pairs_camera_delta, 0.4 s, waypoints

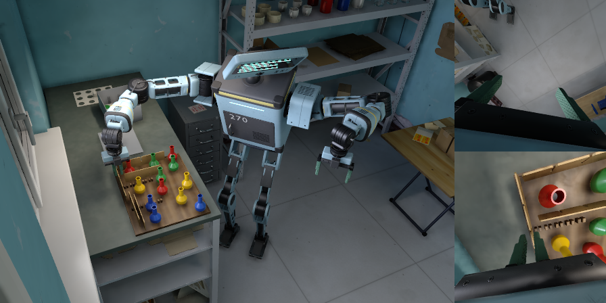R -498 95 1864, -4 77 64, 91 -23 34, 15. L 426 97 1653, -3 77 64, 93 26 -27, 110. Base. Camera 1376, 3 -77 -64

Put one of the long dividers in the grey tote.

R: position x=-1 y=+36 z=+29 rotation rx=-0.2 ry=+0.0 rz=+0.0 | L: position x=+0 y=-1 z=+0 rotation rx=-0.1 ry=+0.0 rz=+0.0 | base forward=+0 left=+0 turn_left=+0.0
